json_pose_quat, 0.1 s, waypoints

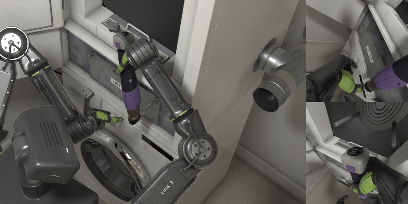R 500 55 427, -13 44 -89, 99 -2 -16, 32, tips 14 20 124, 21 65 125, 5 69 126, -12 72 121, -27 86 110. L 424 41 262, 73 -47 -49, -24 -85 47, 35, tips 15 -12 125, 15 -81 125, 7 -43 74, -10 -40 66, -22 -39 60. Base. Camera -388 -498 1583, 56 28 -78, 53 -85 8
{"right": {"position": [0.500, 0.055, 0.427], "rotation": [0.212, -0.706, -0.667, -0.107], "gripper": 0.032, "thumb": [0.014, 0.020, 0.124], "index": [0.021, 0.065, 0.125], "middle": [0.005, 0.069, 0.126], "ring": [-0.012, 0.072, 0.121], "little": [-0.027, 0.086, 0.110]}, "left": {"position": [0.424, 0.041, 0.262], "rotation": [0.273, 0.863, -0.005, 0.425], "gripper": 0.035, "thumb": [0.015, -0.012, 0.125], "index": [0.015, -0.081, 0.125], "middle": [0.007, -0.043, 0.074], "ring": [-0.010, -0.040, 0.066], "little": [-0.022, -0.039, 0.060]}, "base": [0.000, 0.000, 0.000]}

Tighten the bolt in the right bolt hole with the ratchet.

{"right": {"position": [0.500, 0.055, 0.430], "rotation": [0.209, -0.707, -0.667, -0.105], "gripper": 0.016, "thumb": [0.015, 0.040, 0.119], "index": [0.021, 0.062, 0.125], "middle": [0.005, 0.055, 0.121], "ring": [-0.011, 0.065, 0.120], "little": [-0.028, 0.089, 0.110]}, "left": {"position": [0.415, 0.019, 0.275], "rotation": [0.230, 0.866, 0.019, 0.444], "index": [0.015, -0.082, 0.126], "middle": [0.006, -0.043, 0.074], "ring": [-0.010, -0.040, 0.065], "little": [-0.021, -0.039, 0.059]}}
